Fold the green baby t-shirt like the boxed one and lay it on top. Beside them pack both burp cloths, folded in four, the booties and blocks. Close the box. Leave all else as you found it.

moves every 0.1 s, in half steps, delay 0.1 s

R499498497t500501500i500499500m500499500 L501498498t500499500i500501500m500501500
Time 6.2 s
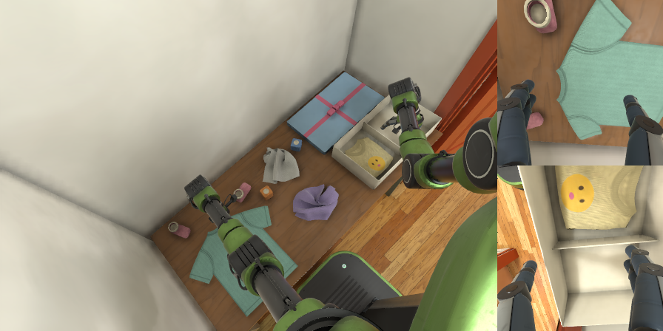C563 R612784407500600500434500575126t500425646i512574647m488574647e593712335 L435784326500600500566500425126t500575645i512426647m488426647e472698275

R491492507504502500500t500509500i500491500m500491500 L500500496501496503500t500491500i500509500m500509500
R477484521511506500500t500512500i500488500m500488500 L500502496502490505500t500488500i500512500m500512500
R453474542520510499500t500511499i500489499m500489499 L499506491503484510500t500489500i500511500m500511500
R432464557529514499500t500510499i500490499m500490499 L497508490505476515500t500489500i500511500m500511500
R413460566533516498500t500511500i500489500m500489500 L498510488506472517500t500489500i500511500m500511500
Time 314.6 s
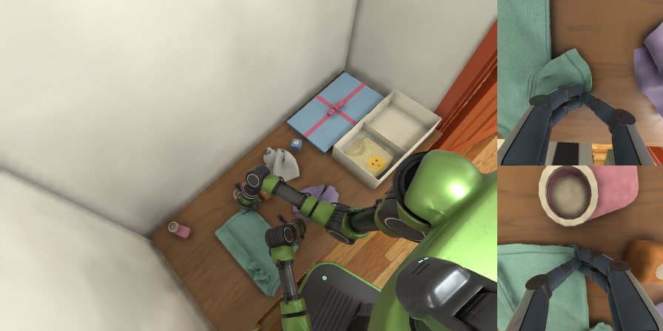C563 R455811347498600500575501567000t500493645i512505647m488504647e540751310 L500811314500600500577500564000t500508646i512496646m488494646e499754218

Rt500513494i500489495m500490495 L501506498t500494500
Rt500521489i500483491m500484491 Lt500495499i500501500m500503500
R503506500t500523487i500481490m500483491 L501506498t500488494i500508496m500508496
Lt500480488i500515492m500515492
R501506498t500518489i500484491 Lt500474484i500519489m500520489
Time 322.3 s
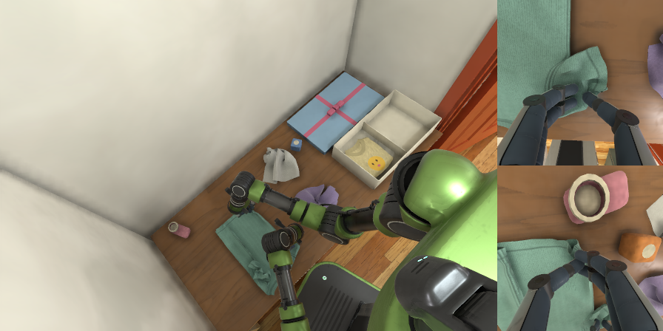C563 R452805344515598513573480565000t500498643i512501646m488500645e534750310 L497811310500600500577499564005t500511645i512490646m488490646e499754214

L496506492t500495500i500504500m500505500
Lt500495500i500504500m500504500
Lt500495500i500504500m500504500
Lt500495500i500504500m500505500
Lt500500499i500505500
L501506496i500505500m500506500
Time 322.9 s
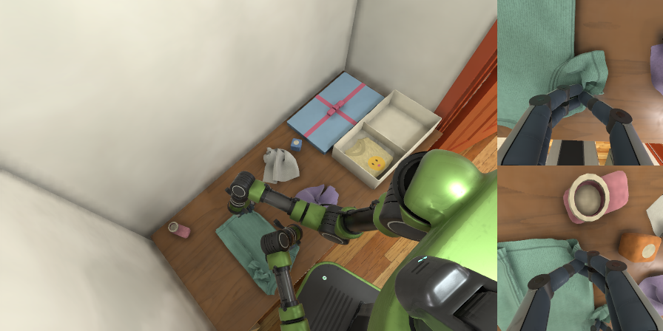C563 R452805344515598513573480565000t500498643i512501646m488500645e534750310 L497810310501600500577499564000t500505646i512495647m488495647e499754213

Lt500490496i500506497m500507497
Lt500481491i500511493m500512493
Lt500475486i500516490m500517490
hold
hold
Li500515492
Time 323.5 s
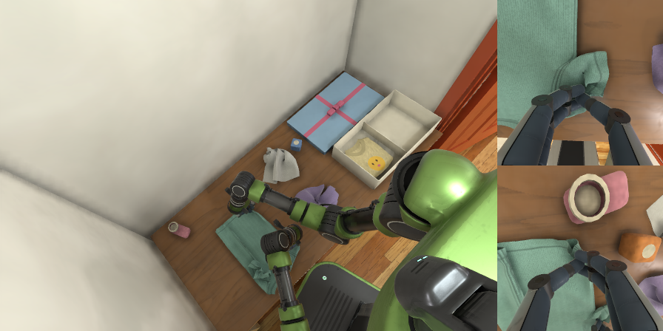C563 R452805344515598513573480565000t500498643i512501646m488500645e534750310 L497811310500600500577500564000t500501644i512498645m488498646e499754213

L501502496
L499496494501500498500
L498488493502500497500
L494476491508500493500
L490466490510500490500
L485464484511500488500
L482464481512500487500
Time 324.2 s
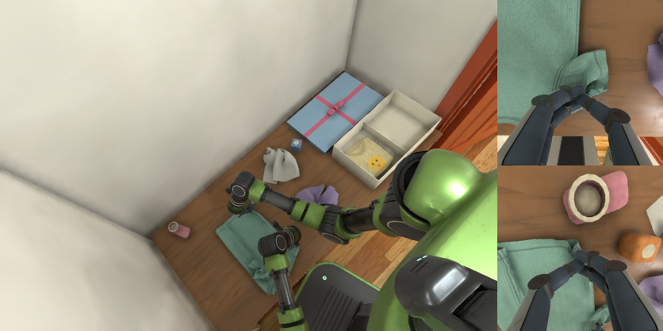C563 R452805344515598513573480565000t500498643i512501646m488500645e534750309 L496808308504600503577495564000t500501644i512498645m488498646e499755211

L481468478512500487500
L480474480512500487500
L483480482508500489500
L486486485507500490500
L493492490
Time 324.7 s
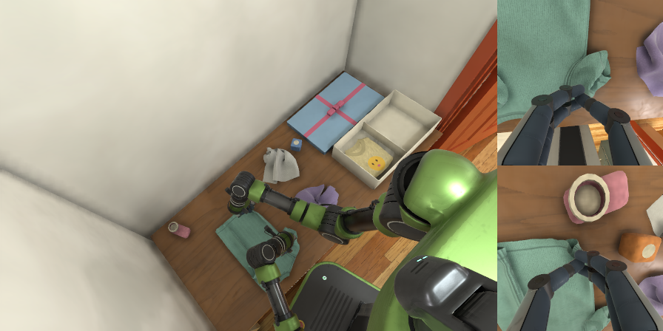C563 R452805344515598513573480565000t500498643i512501646m488500645e534750309 L492801305513598512576482563000t500501644i512498645m488498646e500755206

Lt500497498i500504498m500504498
hold
Lt500494497i500506498m500506497
Lt500489494i500509496m500509495
Lt500493497i500506498m500506498
Lt500498499i500501499m500502499
Lt500502500i500499500m500499500
Lt500502500i500499500m500499500
Lt500500499
Lt500499500i500501500m500501500
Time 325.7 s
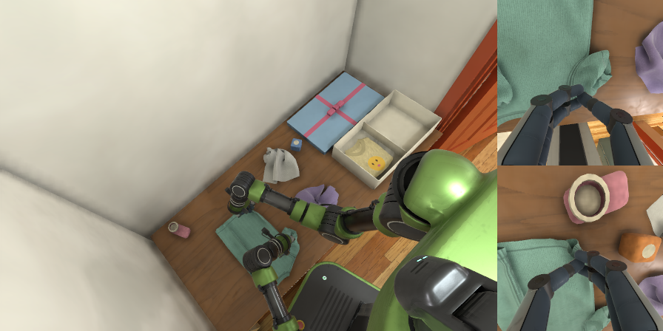C563 R452805344515598513573480565000t500498643i512501646m488500645e534750309 L491800304516598514575479562000t500504644i512496646m488497646e500755205

hold
Lt500499500
Li500500499
hold
hold
hold
Li500501500
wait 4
Lm500500499
hold
hold
L506498502498500503500
L510500507496502505500t500503500i500497500m500498500
L518502513494504508500t500512501i500489501m500489501
L521504518492506511500t500518501i500485501m500482501
L524508521490508513500t500518501i500483501m500483501
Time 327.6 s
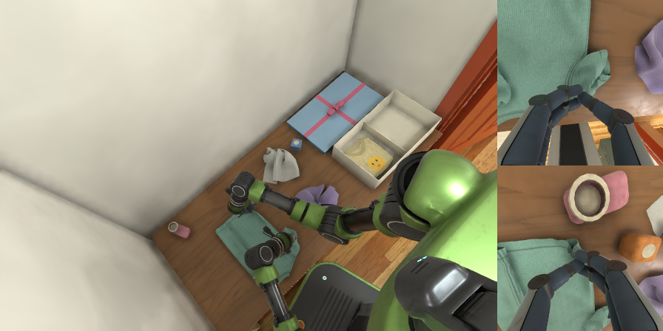C563 R452805344515598513573480565000t500498643i512501646m488500645e534750309 L492801305514598512576482562000t500508645i512493646m488493646e500755206

L526510519488508513500t500511500
L524512518489510514500
L522514517490512513500t500501500
L518518513492514511500
L513522510493514510500t500499500i500501499m500500499
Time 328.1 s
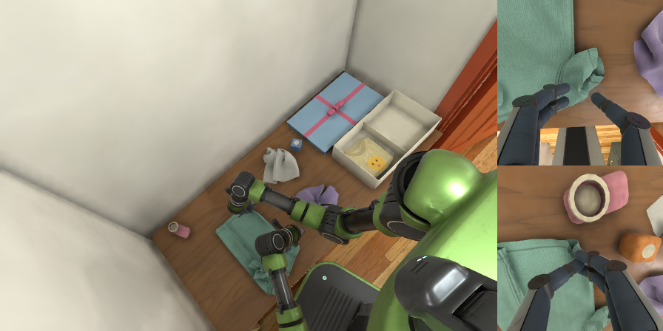C563 R452805344515598513573480565000t500498643i512501646m488500645e534750309 L496803309504600503582495557031t500525645i512477647m488477647e499754213

L506524505
L504524501
L501520498
L501516498
hold
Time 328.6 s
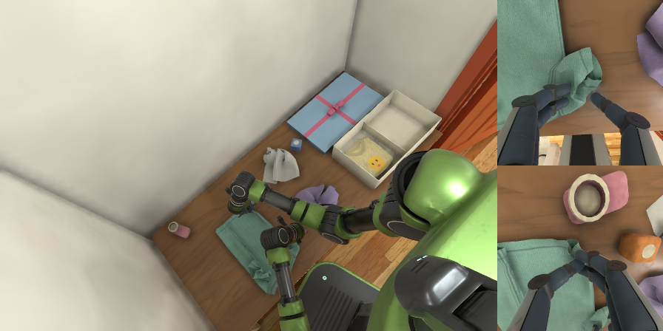C563 R452805344515598513573480565000t500498643i512501646m488500645e534750309 L498808310500600500585500552030t500524645i512478646m488477646e499754216

hold
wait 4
L501500498
L501502498
L501504498
hold
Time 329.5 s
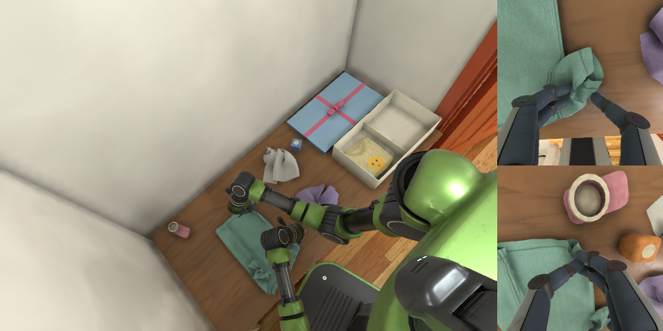C563 R452805344515598513573480565000t500498643i512501646m488500645e534750309 L498809310500600500585500552030t500524645i512478646m488477646e499754216

L501502498
L501502498
L501504498
L501506498
hold
